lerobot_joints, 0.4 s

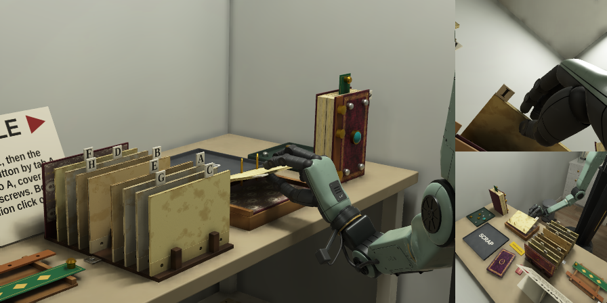R joints -2 2 61 149 -73 -146, 584 176 103, 77 64 1, -2 1 100, 10, tips 19 42 149, 31 70 150, 8 70 150, -14 51 67. Torso joints 653. Base. Camera -849 543 535, 95 -18 -26, -18 -98 1
{"j1.pos": -2.3, "j2.pos": 2.3, "j3.pos": 61.3, "j4.pos": 149.3, "j5.pos": -73.4, "j6.pos": -146.0, "grip.pos": 8, "thumb_x.pos": 19.5, "thumb_y.pos": 41.5, "thumb_z.pos": 148.6, "index_x.pos": 31.3, "index_y.pos": 70.4, "index_z.pos": 149.7, "middle_x.pos": 8.3, "middle_y.pos": 69.9, "middle_z.pos": 149.8, "ring_x.pos": -13.8, "ring_y.pos": 51.4, "ring_z.pos": 67.3, "t1.pos": 653.4, "forward.pos": 0.0, "left.pos": 0.0, "turn_left.pos": 0.0}

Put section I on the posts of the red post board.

{"j1.pos": -0.9, "j2.pos": -0.2, "j3.pos": 67.3, "j4.pos": 143.3, "j5.pos": -66.0, "j6.pos": -139.9, "grip.pos": 7, "thumb_x.pos": 19.5, "thumb_y.pos": 42.6, "thumb_z.pos": 147.6, "index_x.pos": 31.4, "index_y.pos": 70.0, "index_z.pos": 149.5, "middle_x.pos": 8.3, "middle_y.pos": 70.1, "middle_z.pos": 149.8, "ring_x.pos": -13.7, "ring_y.pos": 51.0, "ring_z.pos": 67.6, "t1.pos": 653.4, "forward.pos": 0.0, "left.pos": 0.0, "turn_left.pos": 0.0}
